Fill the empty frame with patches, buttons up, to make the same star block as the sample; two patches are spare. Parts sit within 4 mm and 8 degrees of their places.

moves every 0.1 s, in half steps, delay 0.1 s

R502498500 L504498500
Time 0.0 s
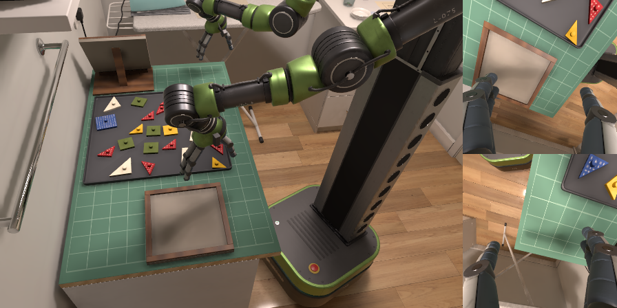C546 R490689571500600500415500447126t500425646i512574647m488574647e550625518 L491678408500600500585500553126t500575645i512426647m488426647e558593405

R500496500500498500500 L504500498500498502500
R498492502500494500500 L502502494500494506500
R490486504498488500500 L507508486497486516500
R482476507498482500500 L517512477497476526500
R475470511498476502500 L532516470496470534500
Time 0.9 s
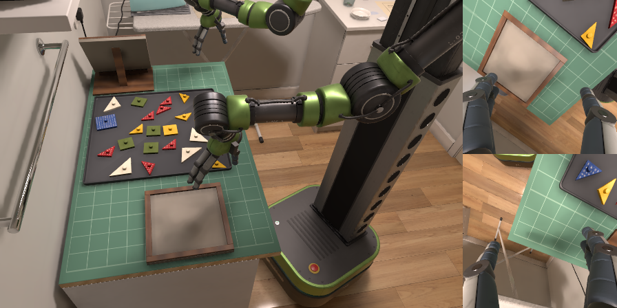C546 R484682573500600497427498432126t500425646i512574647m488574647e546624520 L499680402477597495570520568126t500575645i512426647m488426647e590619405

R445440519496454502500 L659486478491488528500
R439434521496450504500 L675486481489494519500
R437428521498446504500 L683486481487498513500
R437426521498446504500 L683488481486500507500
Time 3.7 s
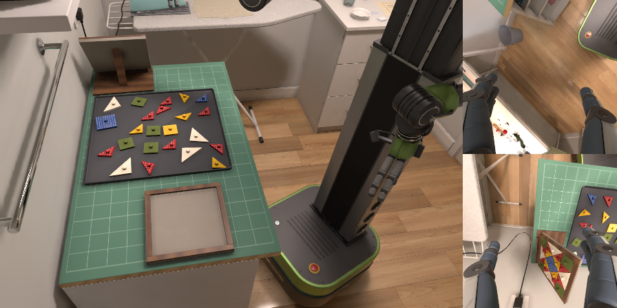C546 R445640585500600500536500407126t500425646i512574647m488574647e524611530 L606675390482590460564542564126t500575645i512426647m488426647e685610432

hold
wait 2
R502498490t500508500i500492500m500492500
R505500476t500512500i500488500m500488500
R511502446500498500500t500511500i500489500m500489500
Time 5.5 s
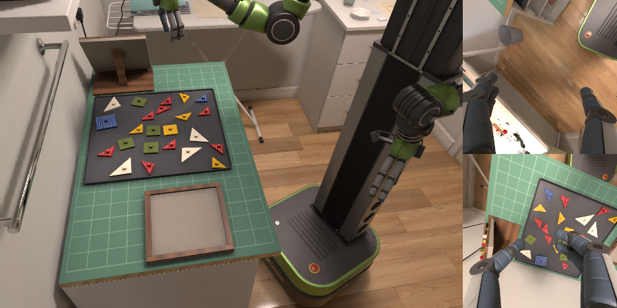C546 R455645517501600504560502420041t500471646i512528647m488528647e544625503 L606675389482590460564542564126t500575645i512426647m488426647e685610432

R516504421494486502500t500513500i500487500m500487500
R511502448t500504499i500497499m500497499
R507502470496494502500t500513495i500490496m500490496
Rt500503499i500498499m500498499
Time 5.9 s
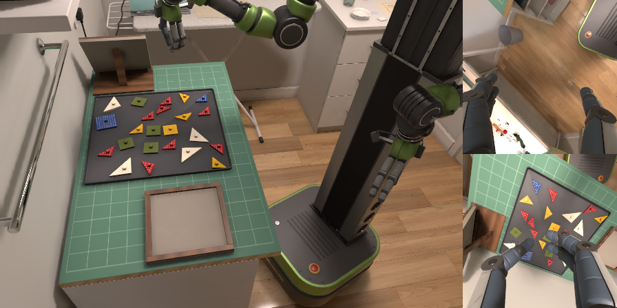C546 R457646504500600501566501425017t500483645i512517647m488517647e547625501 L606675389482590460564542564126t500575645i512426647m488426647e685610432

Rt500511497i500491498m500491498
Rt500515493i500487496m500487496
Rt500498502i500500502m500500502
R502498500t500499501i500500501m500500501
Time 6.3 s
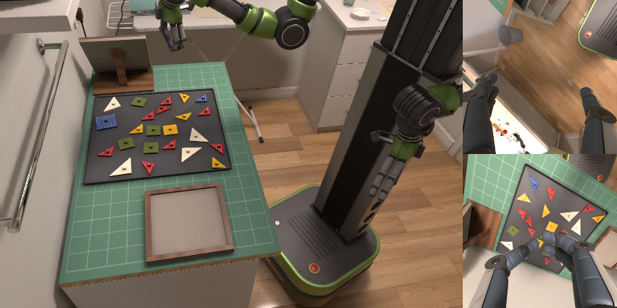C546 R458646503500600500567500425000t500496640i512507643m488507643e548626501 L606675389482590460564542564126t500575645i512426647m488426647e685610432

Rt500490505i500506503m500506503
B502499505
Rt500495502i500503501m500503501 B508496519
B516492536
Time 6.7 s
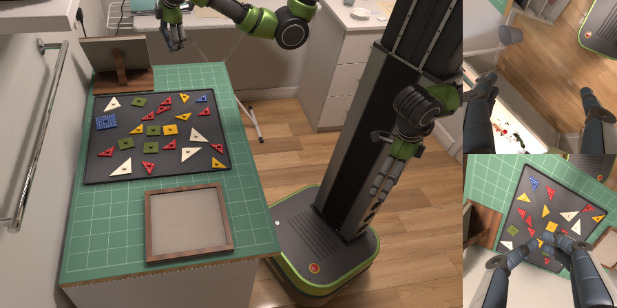C546 R457646502499600500567500426007t500488645i512512646m488512646e546626499 L607675389482590460564542565126t500575645i512426647m488426647e684610433

B520490546
B519490544
B514493531
hold
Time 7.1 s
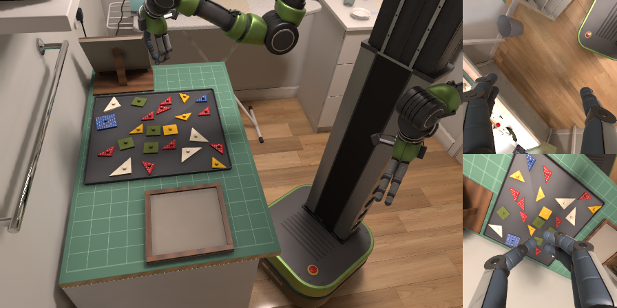C546 R445647481500600500576500435009t500486645i512512646m488512646e534626489 L607675387487590458556541572126t500575645i512426647m488426647e680610440

hold
hold
hold
hold
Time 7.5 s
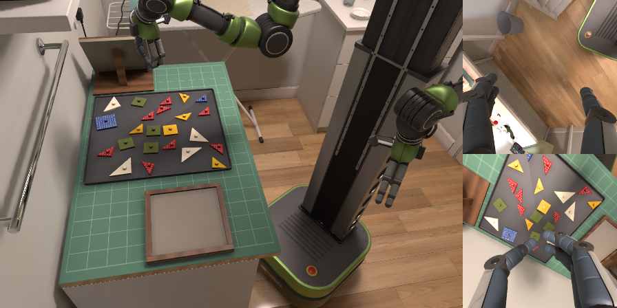C546 R445646479499600500577501436009t500486645i512512646m488512646e534626489 L609675387488590458555542573126t500575645i512426647m488426647e680610440

hold
hold
hold
hold
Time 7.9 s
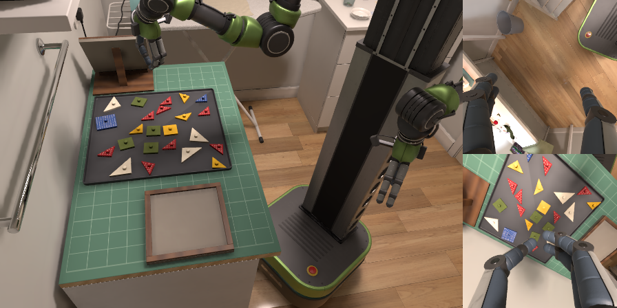C546 R444647479500600500577500436009t500486645i512512646m488512646e534626489 L607675387488590458555541573126t500575645i512426647m488426647e680610440

hold
hold
R502504500 L502504500
R500516500e500516500 L500516500e498516500
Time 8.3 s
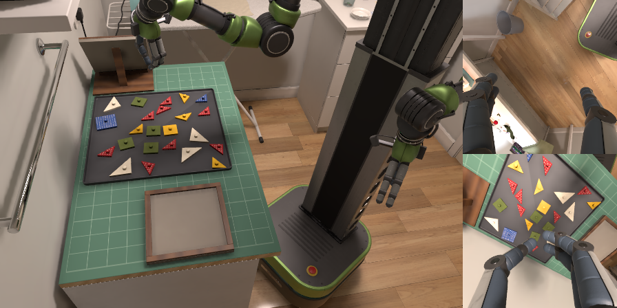C546 R445646479499600500577500436009t500486645i512512646m488512646e534626489 L608675387488590458555542573126t500575645i512426647m488426647e680610440

R500530500e500532500 L500530500e500532500
R502546500e500548500 L500546500e500548500
R502558500e502556500 L502560500e500554500
R502564500e504558501 L502566500e500558500
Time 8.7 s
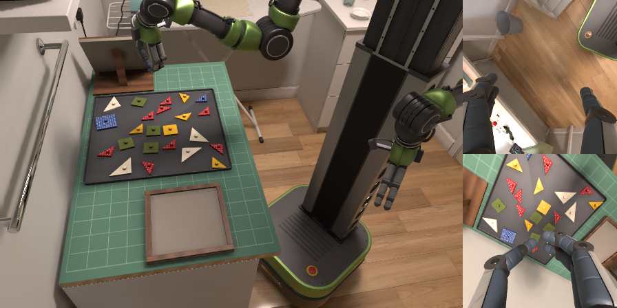C546 R444652479500600500577500436009t500486645i512512646m488512646e534631489 L608680387488590458555541573126t500575645i512426647m488426647e680616440

R502566500e504558501 L502568500e500558500
R502558500e502558500 L502560500e500558500
R502560500e502558500 L502560500e500558500
R502558500e500558500 L502558500e500558500
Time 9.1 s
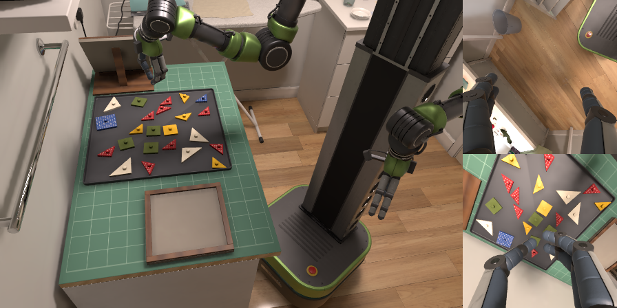C546 R444662479499600500577500436009t500486645i512512646m488512646e535641489 L608690387488590458555542573126t500575645i512426647m488426647e680625440

R502558500e500558500 L502558500e500558500
R502556500e500558500 L502556500e500558500
R502554500e500558500 L502554500e500558500
R502554500e500558500 L502556500e500558500
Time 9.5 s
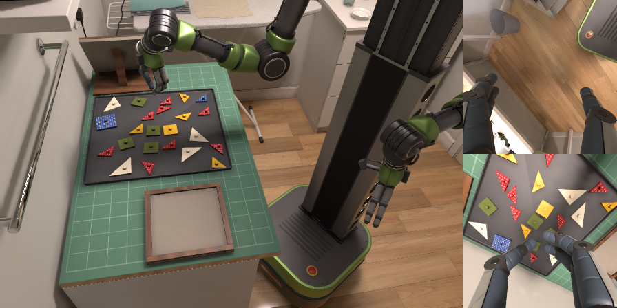C546 R444671479500600500577500436009t500486645i512512646m488512646e535650489 L608700387488590458555542573126t500575645i512426647m488426647e680634440

R502554500e498558500 L502554500e500558500
R502556500e500558500 L502556500e500558500
R502554500e498558500 L502556500e500558500
R502548500e496556499 L502550500e500558500
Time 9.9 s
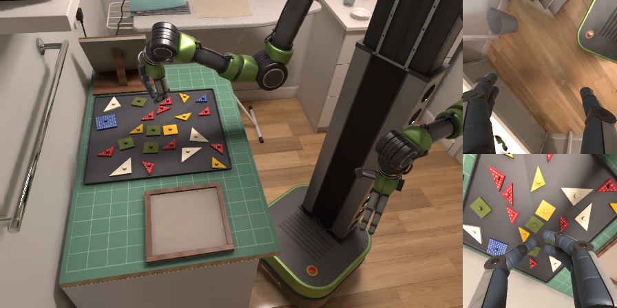C546 R444680479500600500577500436009t500486645i512512646m488512646e535659489 L608708387488590458555541573126t500575645i512426647m488426647e680643440

R502536500e494548499 L502538500e502550500
hold
hold
hold
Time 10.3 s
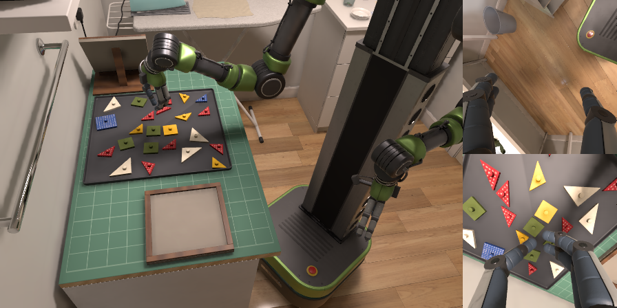C546 R444686479500600500577500436009t500486645i512512646m488512646e534665489 L608714387488590458555542573126t500575645i512426647m488426647e680650440

hold
R499562494500498500500
R496616481500496500500
R492628458500490500500
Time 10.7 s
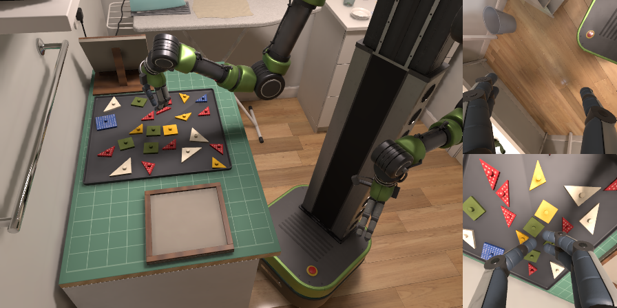C546 R444690478500600500577500436009t500486645i512512646m488512646e536666489 L608714387488590458555542573126t500575645i512426647m488426647e680650440

R486596434500486500500
R482558415500482502500
R479536406500482500500
R481526417500482500500
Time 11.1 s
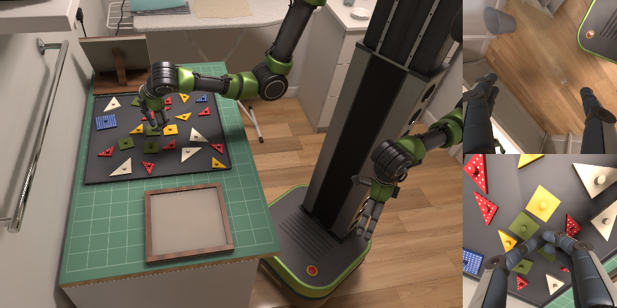C546 R442705468500600501581500442009t500486645i512512646m488512646e535665487 L608714387488590458555542573126t500575645i512426647m488426647e680650440

R482520433498486500500
R490514455
R495508475
R498504487500498502500
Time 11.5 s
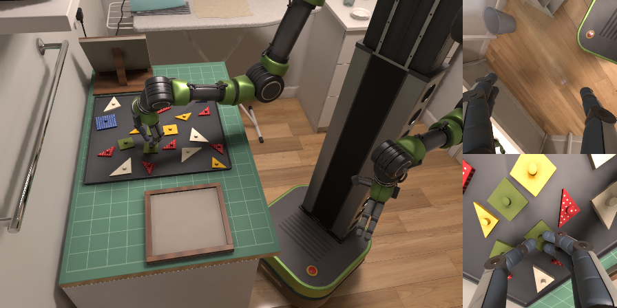C546 R439708458500600500585500448009t500486645i512512646m488512646e531664484 L608714387488590458555541573126t500575645i512426647m488426647e680650440

hold
hold
hold
hold
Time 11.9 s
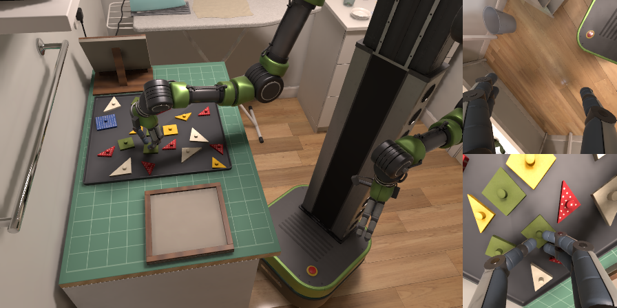C546 R439709457500600500586500448009t500486645i512512646m488512646e531664483 L608714387488590458555541573126t500575645i512426647m488426647e680650440

hold
hold
R502500502
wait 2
R500504502
R500510502
R500512500
R500512500
R502508500
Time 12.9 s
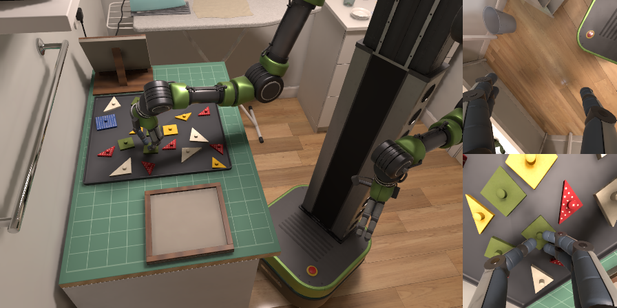C546 R438711457500600500586500448009t500486645i512512646m488512646e531664483 L608714387488590458555541573126t500575645i512426647m488426647e680650440

hold
hold
Rt500504500i500496500m500496500
Rt500505500
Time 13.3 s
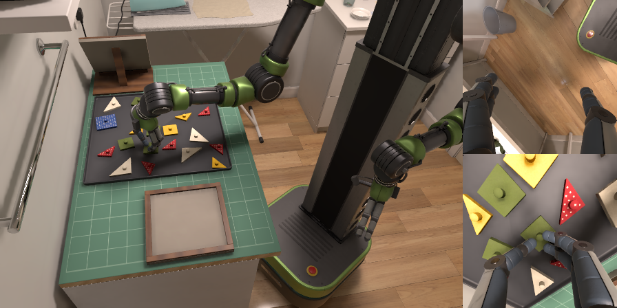C546 R438712457500600500586500448008t500487645i512512646m488512646e532664484 L608714387488590458555541573126t500575645i512426647m488426647e680650440

Rt500505500i500495500m500495500
Rt500501500i500499500m500495500
Rt500499500m500495500
Rt500503499i500497499m500499500
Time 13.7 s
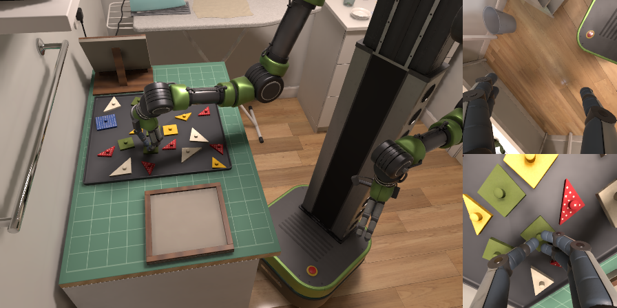C546 R438711457500600500586500448002t500489646i512510647m488506647e532664484 L608714387488590458555541573126t500575645i512426647m488426647e680650440

Rt500506498i500495499m500499499
hold
Rt500505498i500495498m500499499
Ri500495498
hold
Rt500503499
hold
R502496500
R502488500
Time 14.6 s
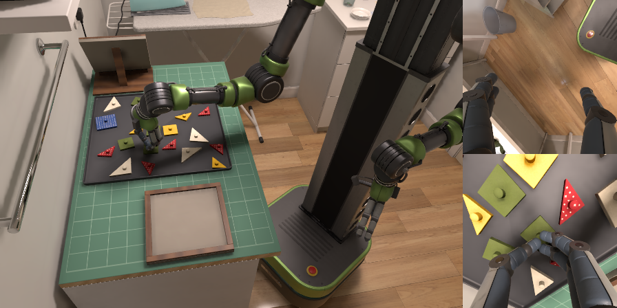C546 R438711457500600500586500448000t500493644i512508647m488505646e532664483 L608714387488590458555541573126t500575645i512426647m488426647e680650440

R502474500
R500458500
R500448500
R500450500
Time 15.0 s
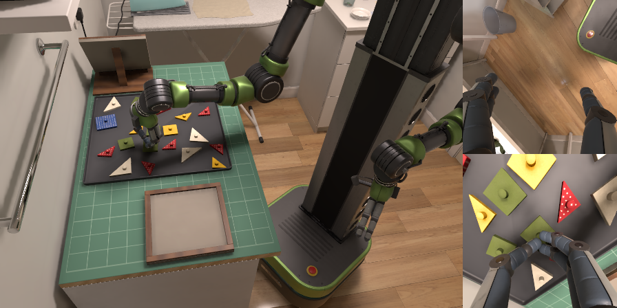C546 R438706457500600500586500448000t500494644i512508646m488505646e531664483 L608714387488590458555541573126t500575645i512426647m488426647e680650440

R502462502
R502476502
hold
hold
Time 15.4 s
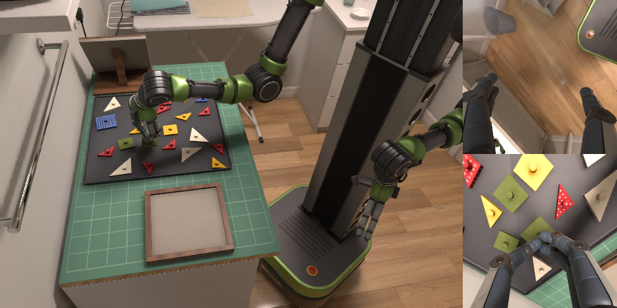C546 R438702457500600500586501448000t500494644i512508646m488505646e530663483 L608714387488590458555541573126t500575645i512426647m488426647e680650440

R502498500
hold
R502498498
R503490493
R508482481500498500500
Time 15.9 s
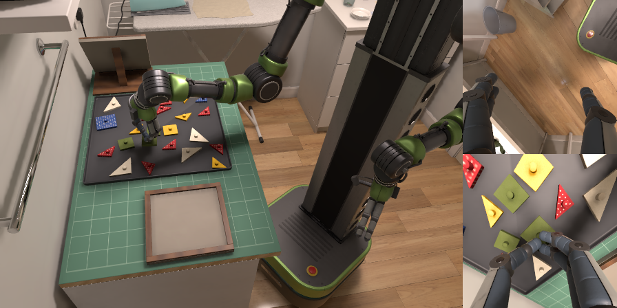C546 R438702457500600500586500448000t500494644i512508646m488505646e530663483 L608714387488590458555541573126t500575645i512426647m488426647e680650440

R514482458
R522488431500496500500
R529494402500496500500
R536498377500496500500
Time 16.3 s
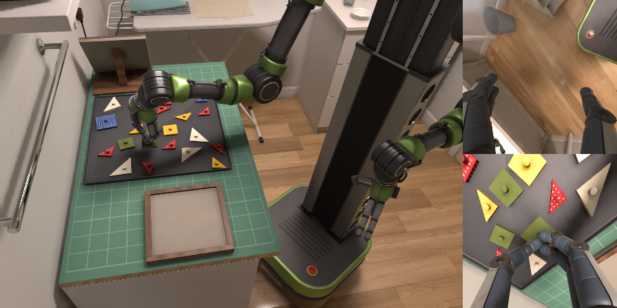C546 R440699450500600500586500449000t500494644i512507646m488505646e530663480 L608714387488590458555542573126t500575645i512426647m488426647e680650440

R541498361498496500500
R545498354498496500500
R545500354498496500500
R543504360500496500500
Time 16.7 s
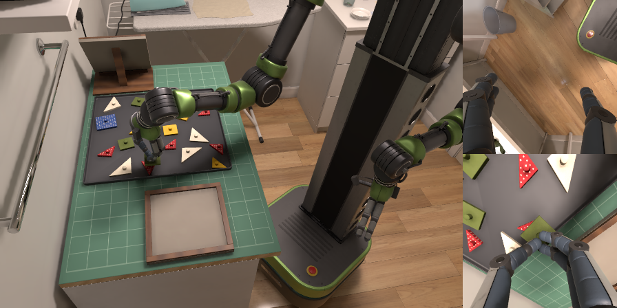C546 R446699428500600500587500451000t500494644i512507646m488505646e528660470 L608714387488590458555541573126t500575645i512426647m488426647e680650440

R539510373
R536516389
R529520412
R521518435
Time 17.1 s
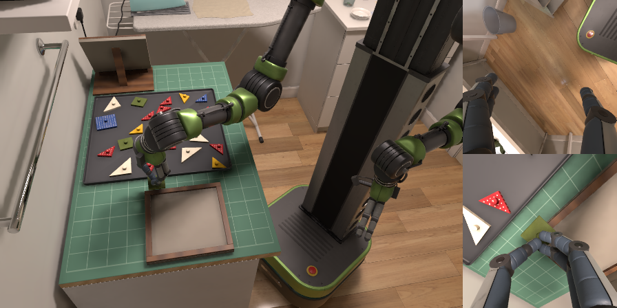C546 R452701408500600501588501453000t500494644i512507646m488505646e526656461 L608714387488590458555541573126t500575645i512426647m488426647e680650440

R514514458
R509510475
hold
hold
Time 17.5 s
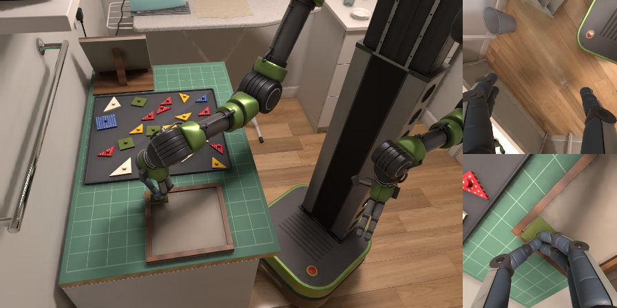C546 R454704400500600501588501453000t500494644i512507646m488505646e526654457 L608714387488590458555541573126t500575645i512426647m488426647e680650440

hold
hold
R500506502498504500500
R499514504500506500500
R499520504500506500500t500501500i500499499
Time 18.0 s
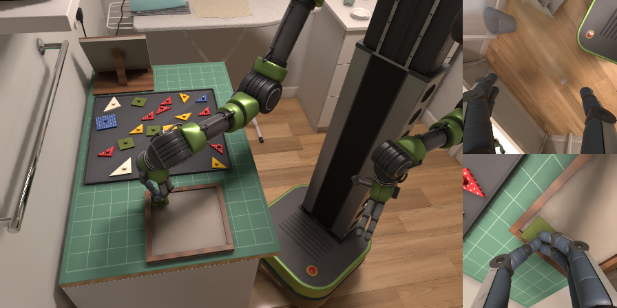C546 R455704400500600500588500452000t500494644i512507646m488505646e526654457 L608714387488590458555541573126t500575645i512426647m488426647e680650440

R500520502
R497516504
R495512505
R495510505
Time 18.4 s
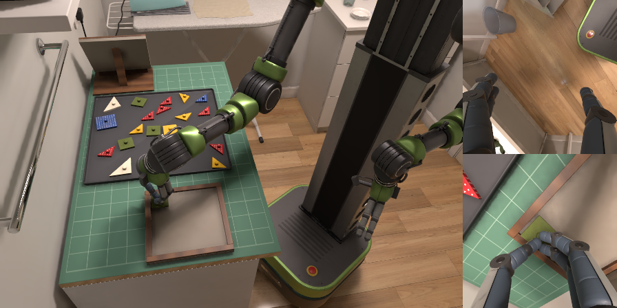C546 R454708400500600500587500450000t500494645i512507646m488505646e526654457 L608714387488590458555541573126t500575645i512426647m488426647e680650440

R497508504
Rt500499500i500501500m500502500
Rt500495501i500503501m500505501
Rt500492501i500505501m500507501
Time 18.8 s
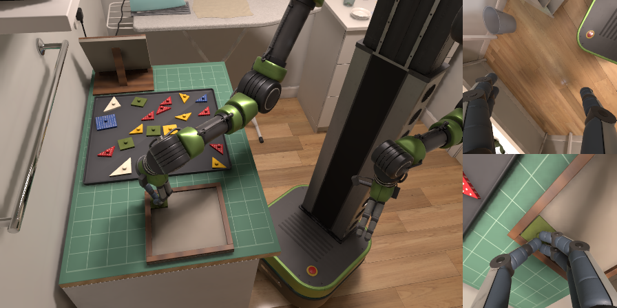C546 R453709401500600500587500450000t500494645i512508646m488506646e525654457 L608714387488590458555541573126t500575645i512426647m488426647e680650440

Ri500505501m500506501
hold
hold
hold
